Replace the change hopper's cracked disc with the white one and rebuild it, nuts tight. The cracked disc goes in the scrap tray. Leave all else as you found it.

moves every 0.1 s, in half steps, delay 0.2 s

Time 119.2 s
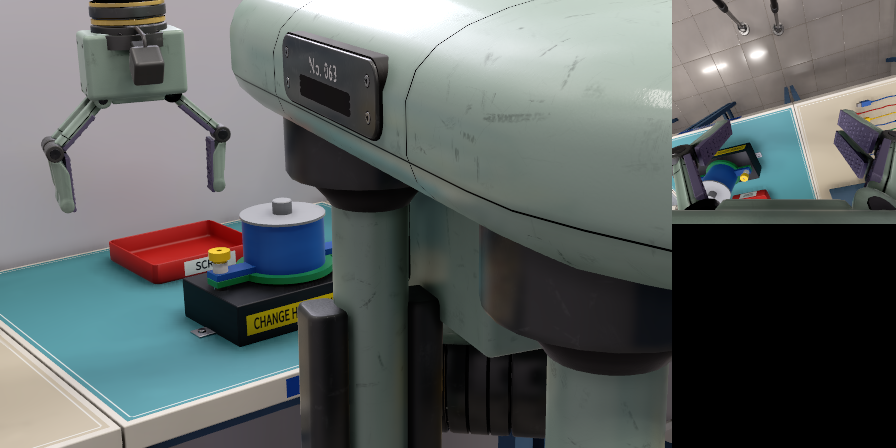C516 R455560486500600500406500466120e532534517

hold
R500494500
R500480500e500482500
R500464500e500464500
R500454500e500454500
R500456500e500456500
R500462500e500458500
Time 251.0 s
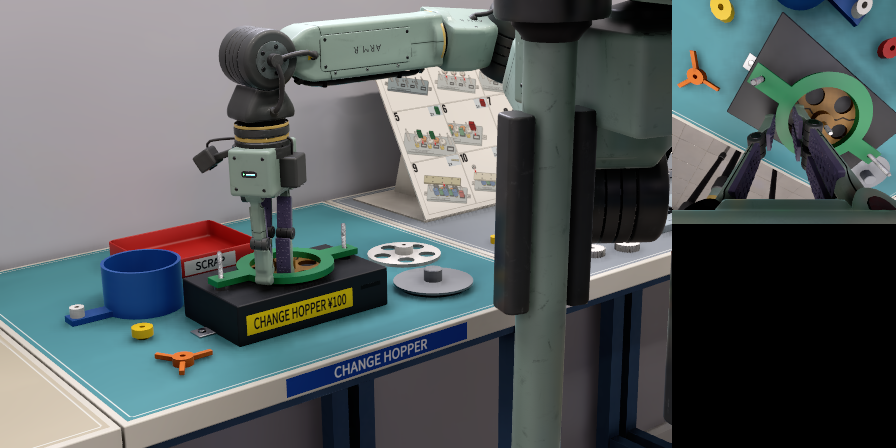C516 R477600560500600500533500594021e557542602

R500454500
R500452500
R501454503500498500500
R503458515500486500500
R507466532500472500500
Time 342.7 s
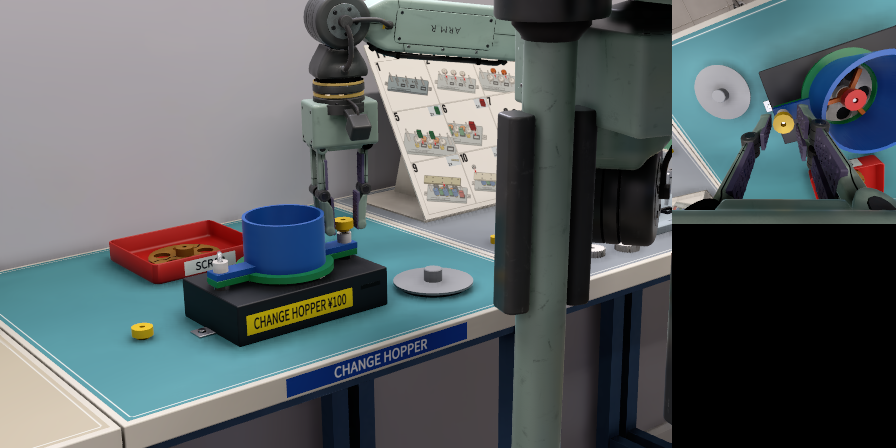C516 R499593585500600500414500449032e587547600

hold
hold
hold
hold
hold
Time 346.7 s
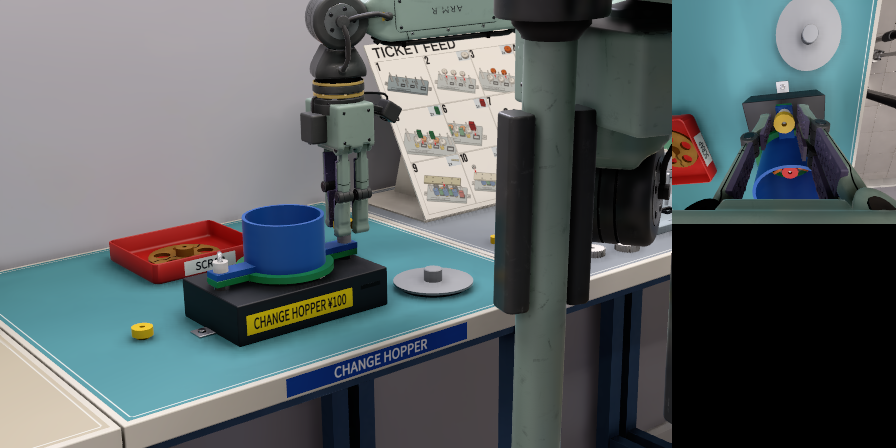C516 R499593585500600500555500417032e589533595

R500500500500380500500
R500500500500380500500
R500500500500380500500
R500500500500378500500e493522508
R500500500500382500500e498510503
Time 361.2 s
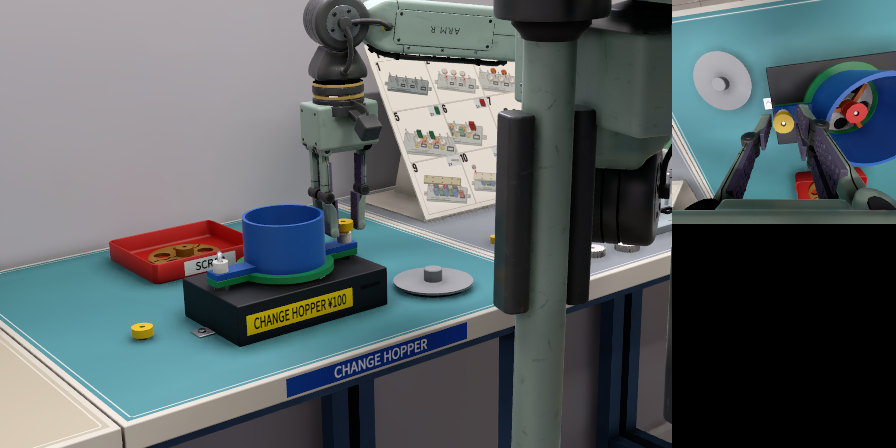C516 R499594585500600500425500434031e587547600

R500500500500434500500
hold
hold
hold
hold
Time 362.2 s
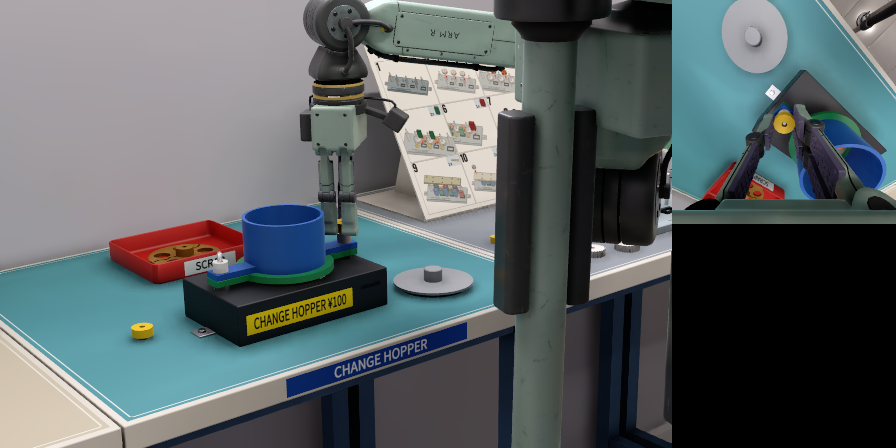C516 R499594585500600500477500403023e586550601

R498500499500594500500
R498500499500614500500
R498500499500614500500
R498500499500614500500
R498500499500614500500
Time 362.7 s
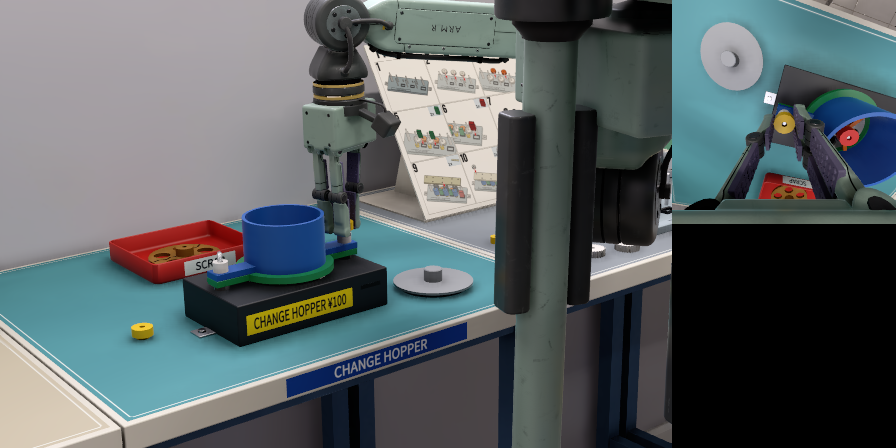C516 R499594585500600500429500429023e587544599

R498500499500616500500e502478492
R498500499500614500500e499502502
R498500499500616500500e497500501
R498500499500614500500e496500500
R497500501500614500500e498498499
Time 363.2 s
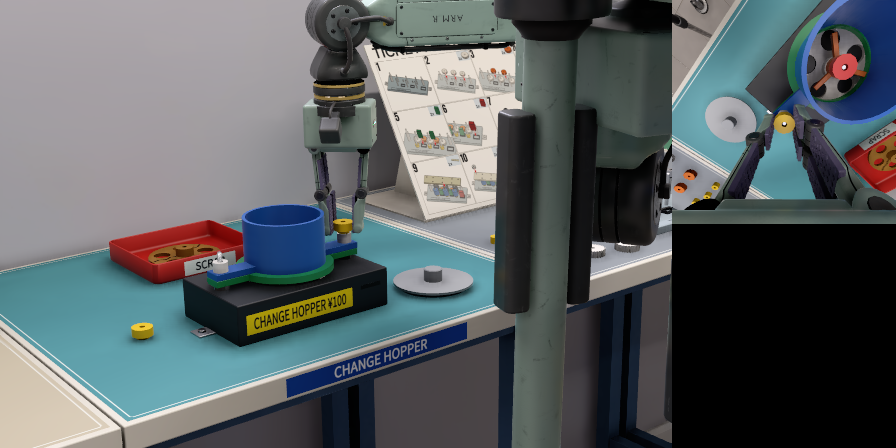C516 R499594585500600500407500538023e588537597

R497500501500614500500e497500501
R497500501500616500500e498496499
R497500501500616500500e498506503
R497500501500618500500e498496499
R497500501500616500500e497500501
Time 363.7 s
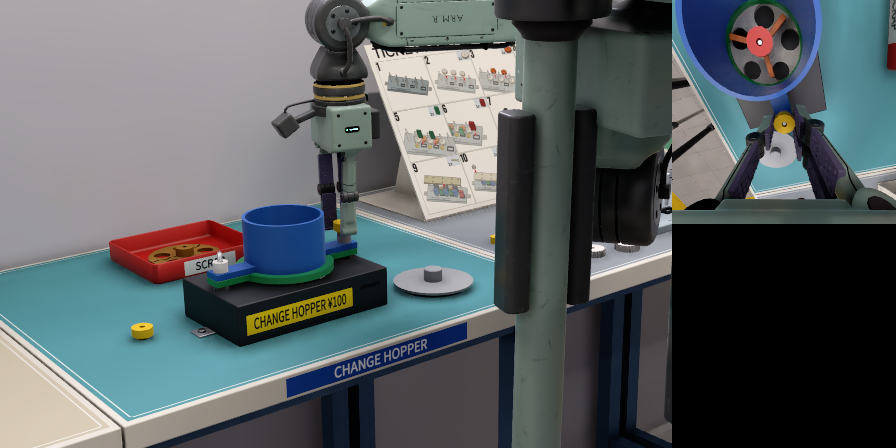C516 R499594585500600500476500597023e588537597

R497500501500614500500e498498499
R499500502500616500500e499506502
R499500502500616500500e498498499
R499500502500616500500e499502502
R499500502500616500500e499494497
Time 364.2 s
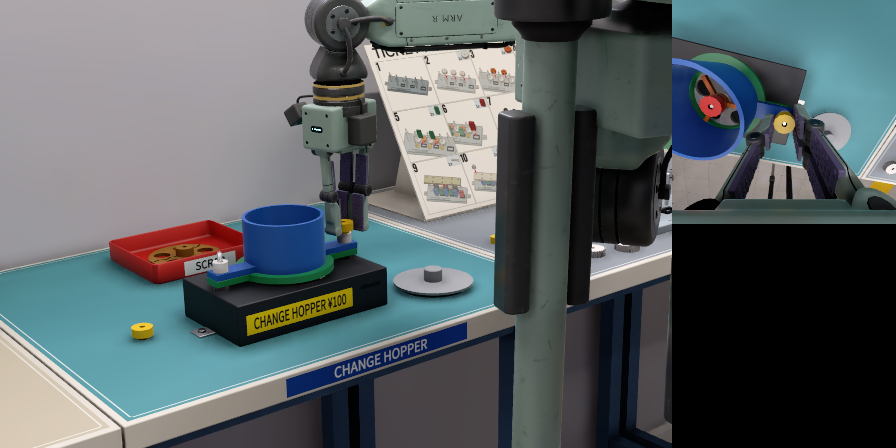C516 R499594585500600500581500559023e588537597

R499500502500614500500e498500499
R500500500500614500500e499504502
R500498500502614501500e502502501
R498498499502616501500
R498498499500608500500
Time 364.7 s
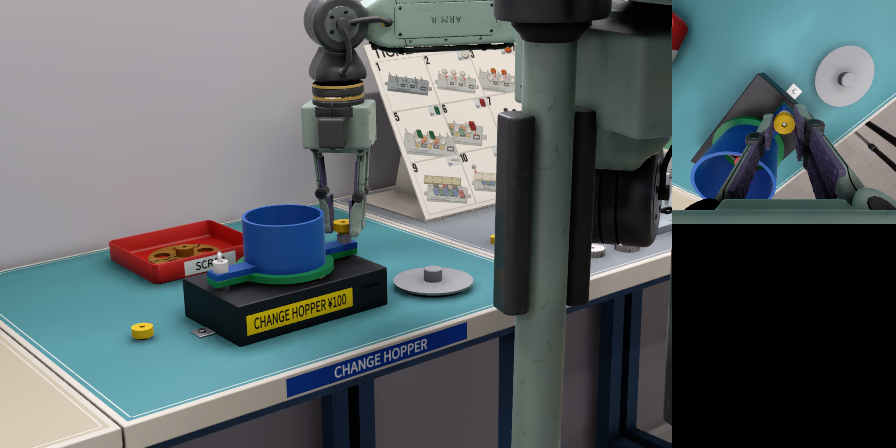C516 R499594585500600500591500458024e588538597

R498498499499570502500e503474488
R500498500500530500500
hold
R498498499
R498498499500500500512
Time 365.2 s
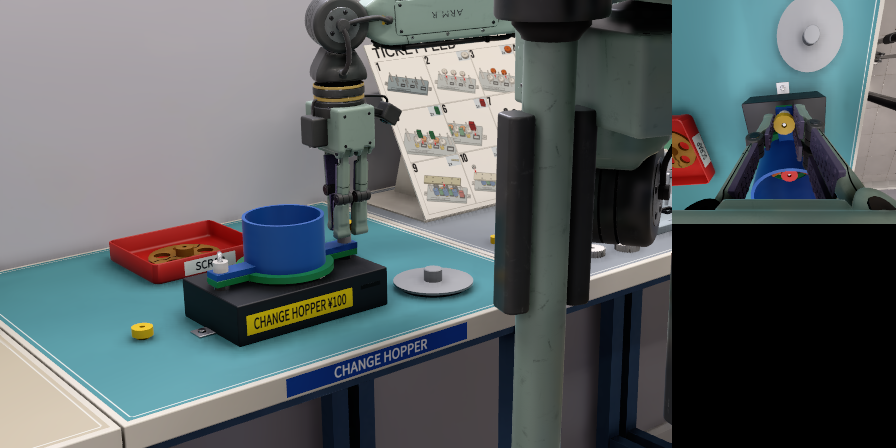C516 R499594585500600500549500413023e589532594

hold
hold
hold
R502498501
R502484501
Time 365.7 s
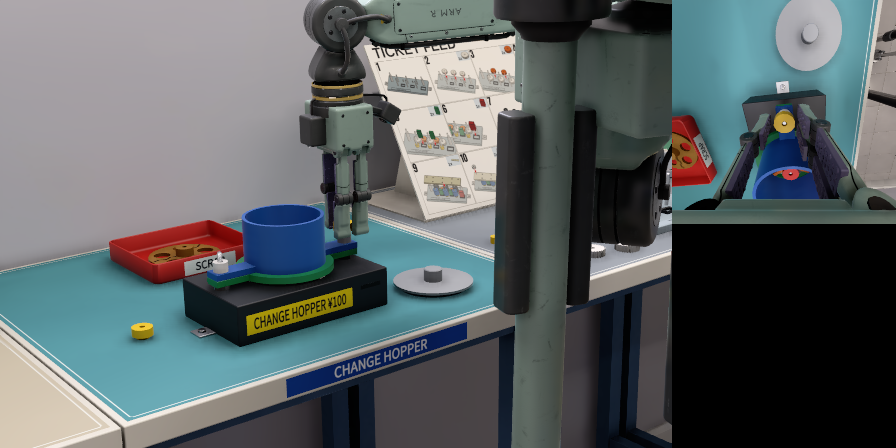C516 R498594585500600500549500413035e588532594

R498468499500496500500
R491450495500472500500
R481438489500444500500
R457440478500416500500
R430450465500398500500e409516526
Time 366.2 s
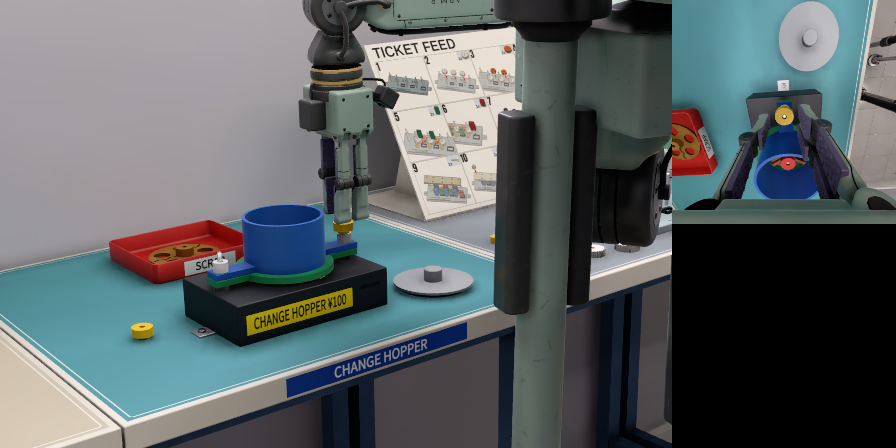C516 R497585584500600500561500421035e586530594

R411468454500390500500e387524528
R406486451500392500500e381526519
R404498447500388500500e377528510
R405506448500390500500e382530501
R401516448500388500500e381534494
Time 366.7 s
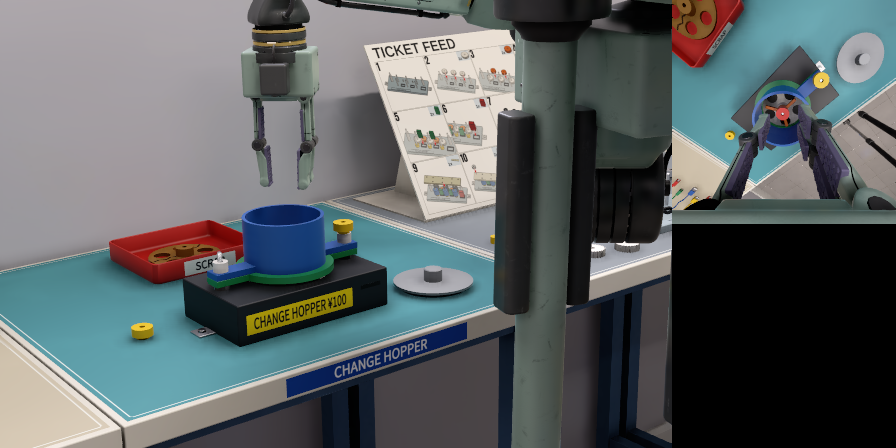C516 R477576573500600500600500505035e558536600

R404524450500390500500e393528485
R409538450499388502500e407512477
R416550457501390503500e419520477
R425568462501388503500
R437582469499388502500
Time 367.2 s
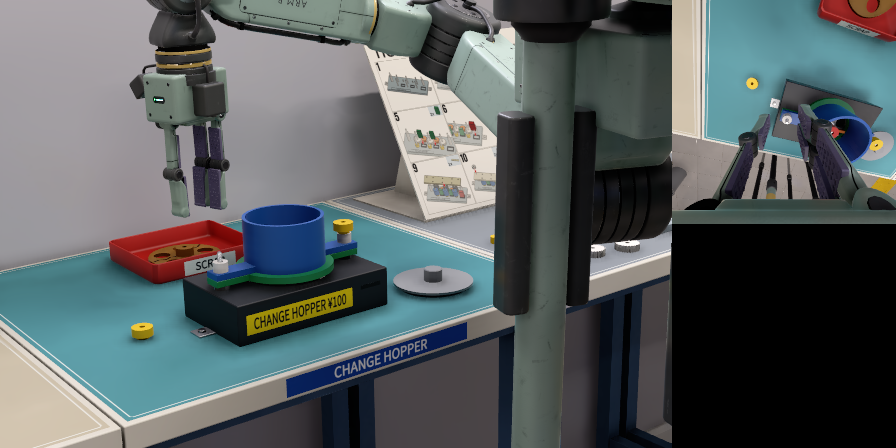C516 R451582560501600500546500589035e529542595

R457586478499388502500
R476580489501390503500
R489566496501406503500
R496548500499428502500
R498524499500460500500
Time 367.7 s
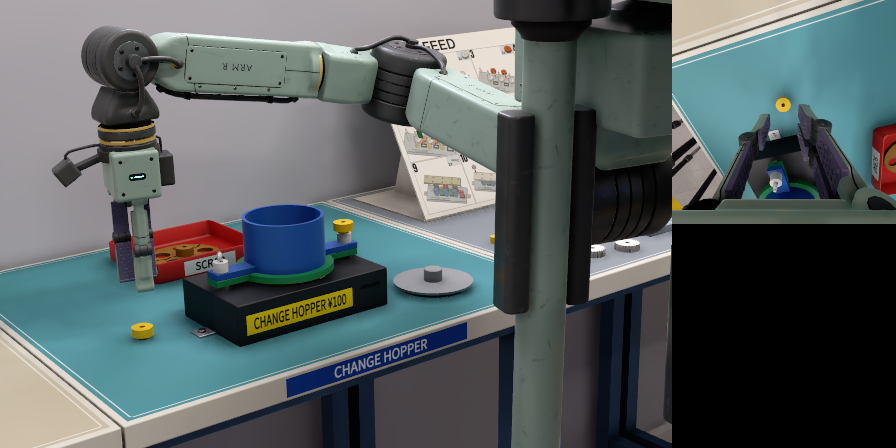C516 R439603553500600500448500585035e519556593

R500508500500486500500
hold
hold
R501512498
R503526499
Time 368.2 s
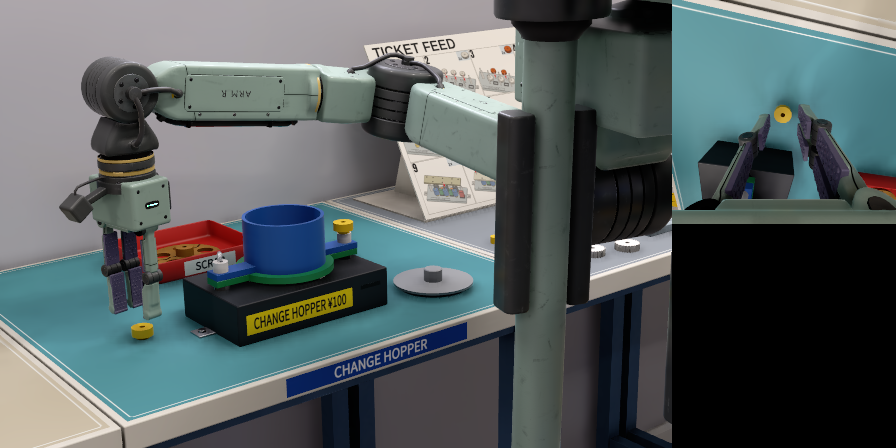C516 R439607553500600500428500569035e519558593

R503534499
R502530501500500500465
R500518500
hold
hold
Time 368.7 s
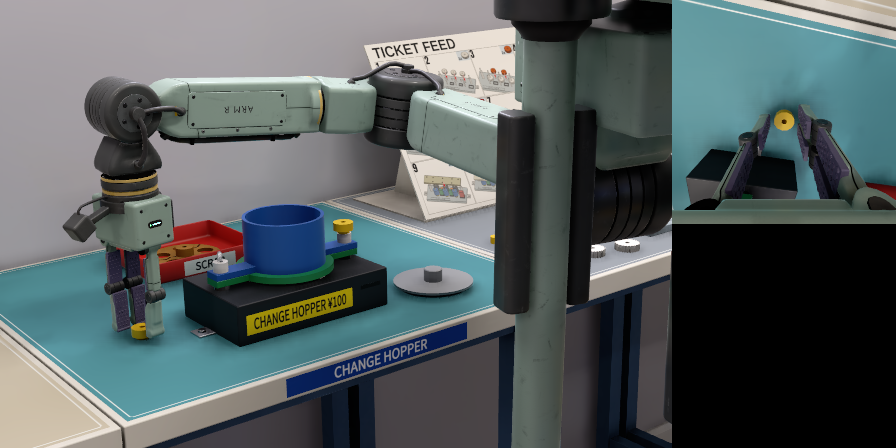C516 R439614553500600500428500570033e519562594

R500500500
hold
hold
hold
R500498500
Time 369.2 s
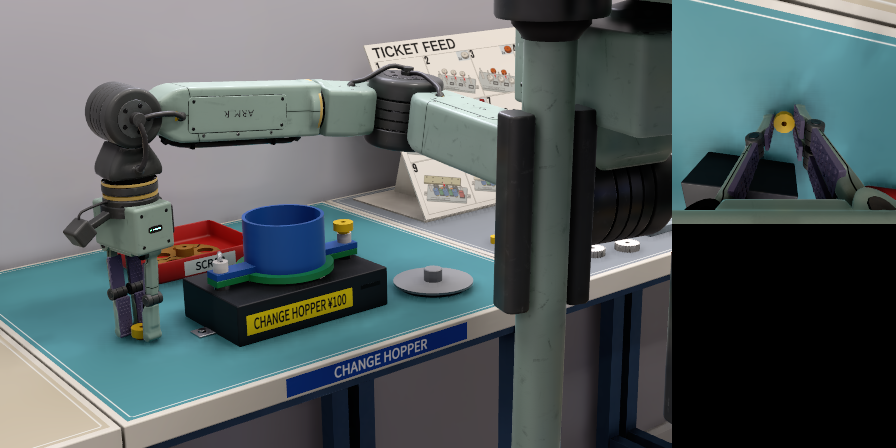C516 R439614553500600500428500570024e519562594

R500490500
R500480500500496500500
R500472500500476500500
R502466501500450500500
R506454501500426500500e504488500
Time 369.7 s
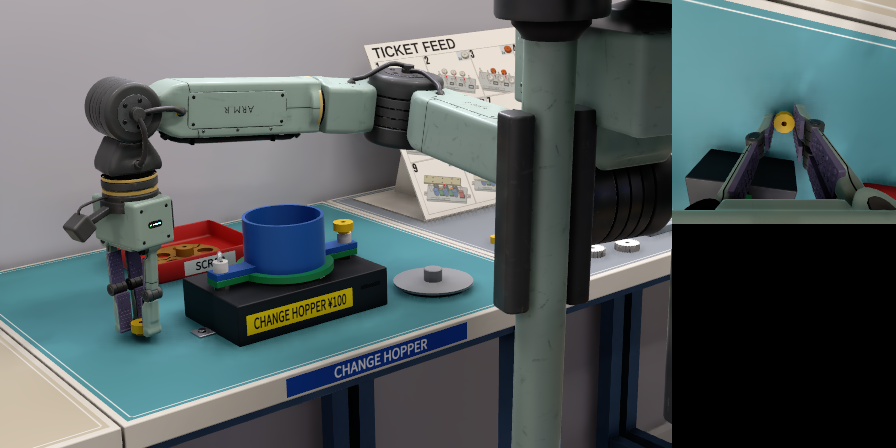C516 R439611553500600500426500567024e519560594

R510442503500410500500e509470501
R520436505500404500500e520448502
R530434508500404500500e530436504
R542442511501404498500e539454509
R555450513501400498500e547474515
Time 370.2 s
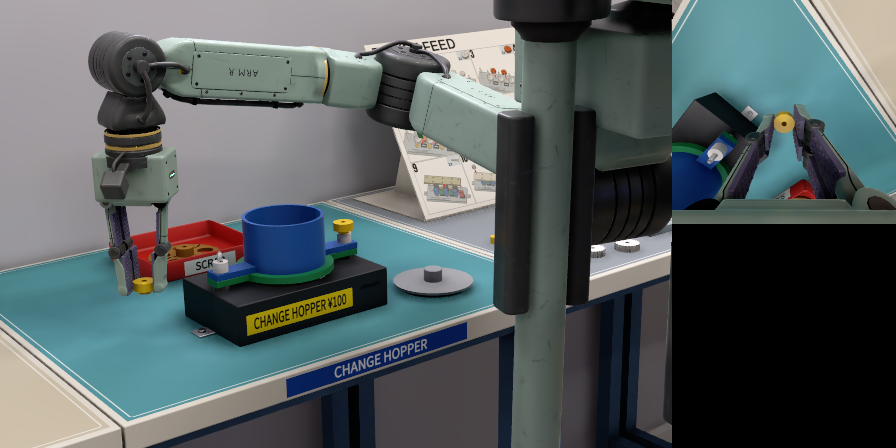C516 R442597554499600500400499497024e523550594

R561466514499402497500e557474517
R561478514499402497500e556486518
R555492513500402500500e554488515
R542504511500406500500e541498512
R526512508501418498500
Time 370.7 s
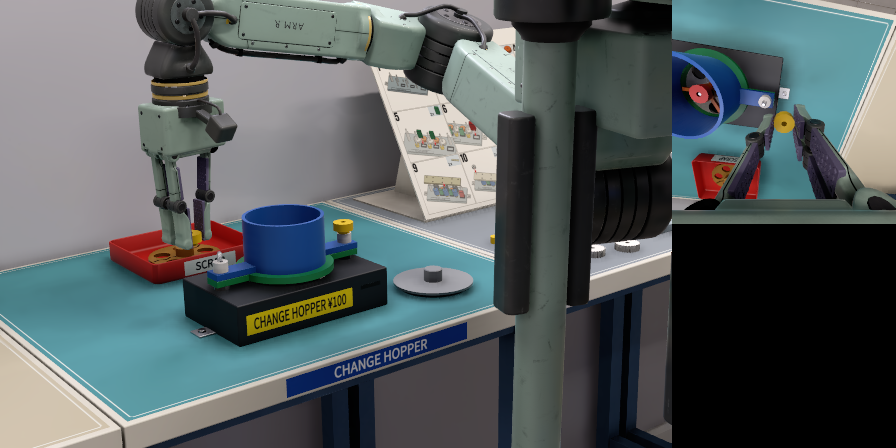C516 R458586557499600500442500418024e538544599

R510516503501434498500
R502512501499466497500
R500504500500488500500
R500500500
hold
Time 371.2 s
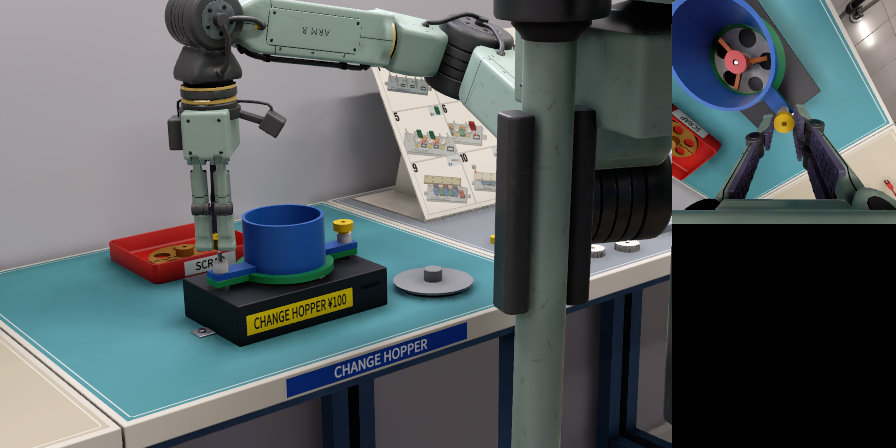C516 R462589559500600500495500400024e540547600

R500500500500496500500
R500504500500474500500
R500506500500452500500
R499508502500448500500
R500508500500458500500
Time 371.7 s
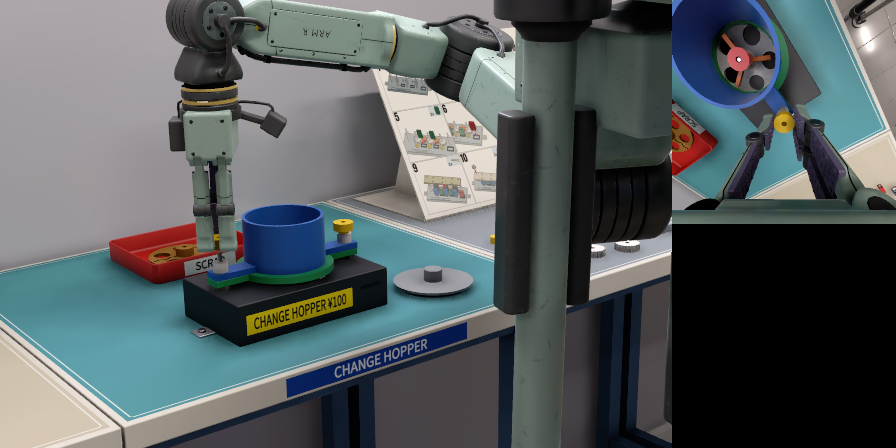C516 R462590559500600500509500400024e540549601

R500508500500478500500
R500508500
R500510500
R500508500500508500500
R500504500501548498500
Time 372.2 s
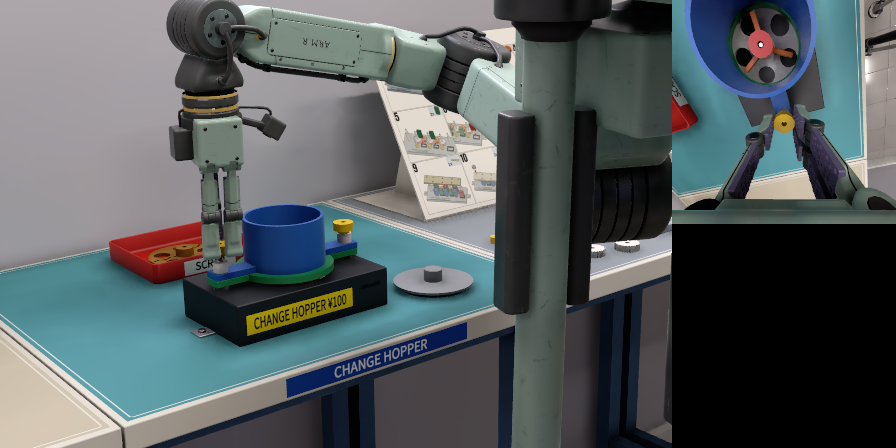C516 R462592559499600500533500406024e540552601

R500504500500594500500
R500504500500616500500
R500504500500620500500
R500504500500618500500
R500504500500620500500
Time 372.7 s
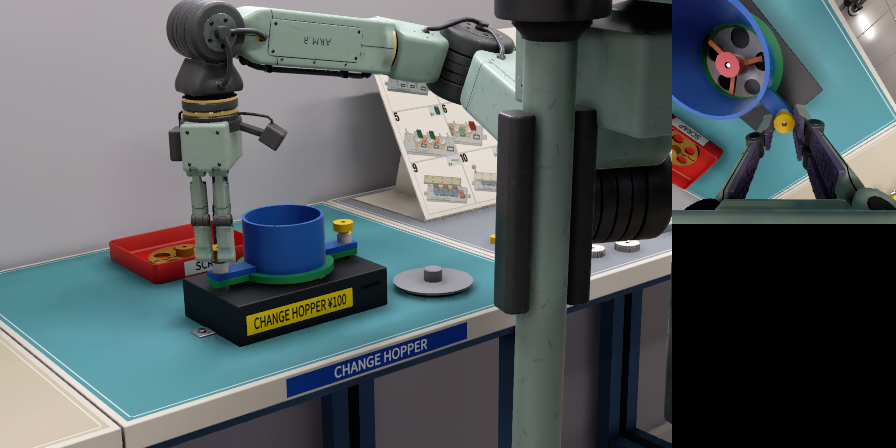C516 R462592559500600500466500406023e541546600

R500504500500620500500
R500504500500622500500
R500504500499620502500e507480495
R500504500499620502500e506488497
R500504500499620502500e502504501
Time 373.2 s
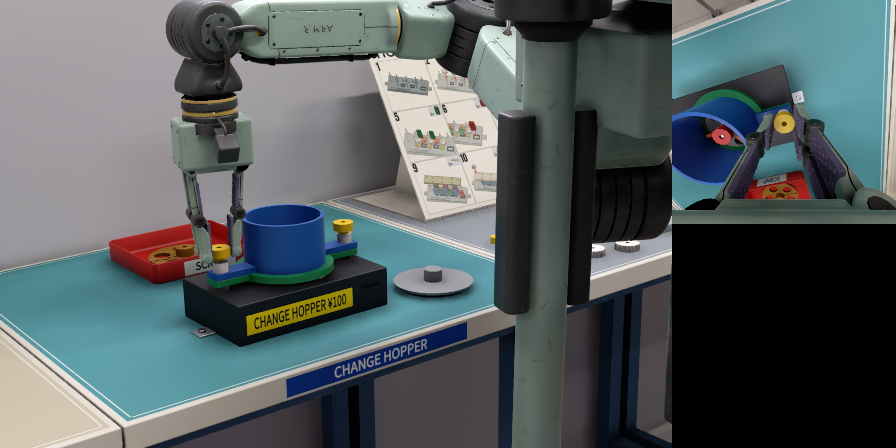C516 R462593559500600500401500489023e543537598

R500504500499622502500e502502501
R500504500500620500500e502500501
R500504500500622500500e503496499
R500504500500620500500e502502501
R500504500500618500500e501506503
